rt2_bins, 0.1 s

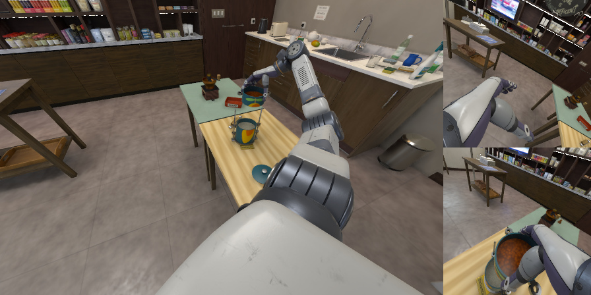R 401 -685 271, 9 36 -93, 99 -8 6, 96, tips 15 -14 121, 21 107 122, 4 106 125, -12 104 122, -28 102 104. L 607 93 427, 10 -86 -50, -99 -14 4, 96, tips 15 12 123, 21 -106 124, 4 -106 125, -13 -107 122, -28 -104 102. Base. Head -52 45. Camera 100 -64 594, 44 -55 -71, -78 -62 0

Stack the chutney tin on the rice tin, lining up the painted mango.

0 128 133 127 128 128 133 16 128 128 128 128 128 128 128 128 128 128 128 128 128 128 128 128 128 128 128 128 128 0 128 128 128 128 128 128 128 128 128 128 128 128 128 128 128 128 128 128 128 128
